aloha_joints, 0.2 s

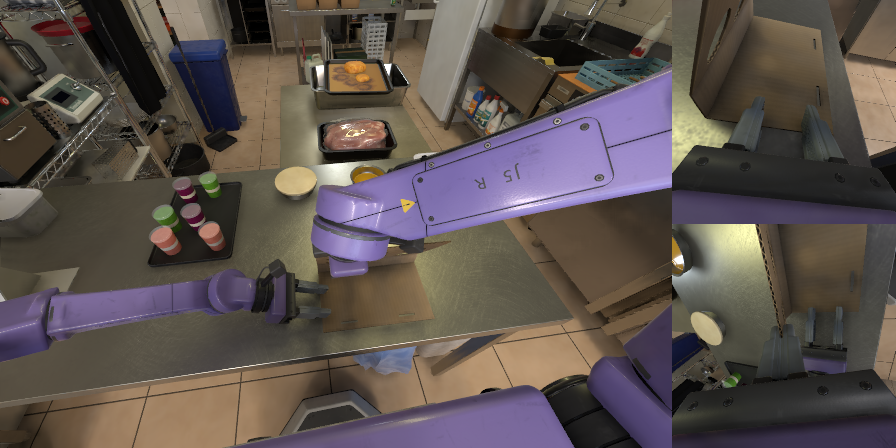R joints 161 22 54 134 100 64 163, 364 -62 189, 40 -2 -91, -91 4 -41, 2. L joints 87 51 63 124 138 17 -82, 352 -21 20, -4 -89 -46, -100 5 0, 45. Torso joints 745. Base. Head -10 51. Camera 117 -13 576, 63 -10 -77, -17 -99 0
[1.515, 0.885, 1.091, 2.156, 2.413, 0.290, -1.439, 0.48, 2.803, 0.390, 0.945, 2.331, 1.744, 1.123, 2.842, 0.02, 0.745, 0.000, 0.000, 0.000, -0.167, 0.886]

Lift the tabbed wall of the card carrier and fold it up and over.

[1.526, 0.864, 1.068, 2.140, 2.404, 0.280, -1.425, 0.48, 2.757, 0.374, 0.909, 2.301, 1.610, 1.096, 2.902, 0.00, 0.743, 0.000, 0.000, 0.000, -0.166, 0.886]
